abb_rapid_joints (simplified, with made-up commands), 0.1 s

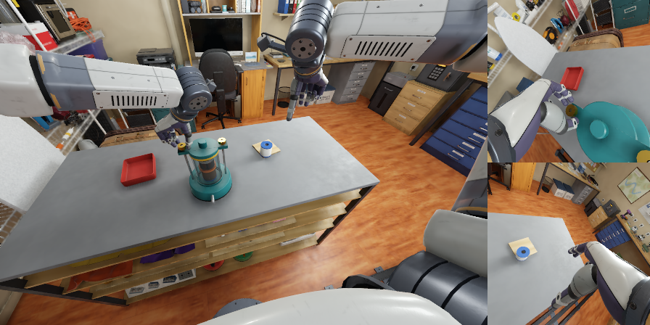R joints 139 48 -122 107 85 -94 99, 535 -301 332, 0 0 -100, 65 -76 0, 96, tips 15 -12 123, 24 105 124, 6 106 125, -10 40 66, -21 39 60. L joints 118 10 -116 87 88 -93 123, 588 66 231, 0 0 -100, -60 -80 0, 33, tips 15 -23 125, 24 -71 125, 6 -71 125, -10 -41 63, -22 -40 56. Torso joints 675. Base. Camera 128 -22 569, 68 -18 -71, -26 -97 0
T_ROB_R: MoveAbsJ [138.6,47.5,-122.2,107.3,84.9,-94.1,99.1], v10, fine, tool0;
T_ROB_R: g_MoveTo 96.0;
T_ROB_R: Set_thumb [15.1,-12.3,123.0];
T_ROB_R: Set_index [23.9,105.4,124.4];
T_ROB_R: Set_middle [6.0,106.3,125.3];
T_ROB_R: Set_ring [-9.8,39.8,66.3];
T_ROB_R: Set_little [-21.4,39.2,59.7];
T_ROB_L: MoveAbsJ [118.3,10.4,-115.8,87.4,88.0,-92.8,123.0], v10, fine, tool0;
T_ROB_L: g_MoveTo 33.0;
T_ROB_L: Set_thumb [14.9,-23.1,124.6];
T_ROB_L: Set_index [23.9,-70.8,125.1];
T_ROB_L: Set_middle [6.2,-71.4,124.8];
T_ROB_L: Set_ring [-9.8,-41.1,63.1];
T_ROB_L: Set_little [-22.0,-39.7,55.8];
Set_torso [675.2];
Set_base [0.0,0.0,0.0];

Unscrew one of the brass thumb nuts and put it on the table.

T_ROB_R: Set_thumb [14.9,-12.0,123.1];
T_ROB_R: Set_index [23.5,105.5,124.3];
T_ROB_R: Set_middle [6.1,106.3,125.3];
T_ROB_R: Set_ring [-9.9,40.0,67.0];
T_ROB_R: Set_little [-21.0,39.4,60.0];
T_ROB_L: MoveAbsJ [118.8,20.4,-114.0,99.1,77.5,-78.1,100.8], v500, fine, tool0;
T_ROB_L: Set_thumb [15.0,-23.2,124.7];
T_ROB_L: Set_index [23.9,-71.5,125.1];
T_ROB_L: Set_middle [6.2,-71.1,124.7];
T_ROB_L: Set_ring [-9.8,-41.1,65.0];
T_ROB_L: Set_little [-21.5,-39.6,57.8];
